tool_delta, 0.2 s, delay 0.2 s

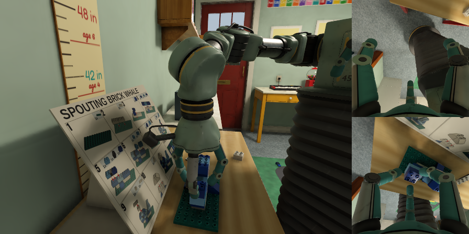R 46 237 341, 5 100 7, 27 -8 96, 45, tips 0 -30 146, 27 15 146, -27 15 146. L 362 9 308, 0 100 0, -53 0 85, 142, tips 0 82 147, 71 -41 147, -71 -41 147. Base. Camera 334, 0 27 96, 100 0 0

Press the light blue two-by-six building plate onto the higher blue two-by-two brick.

R499502484508503500501t500500500i500501501m500500500 L500500500500500500500 B500500500
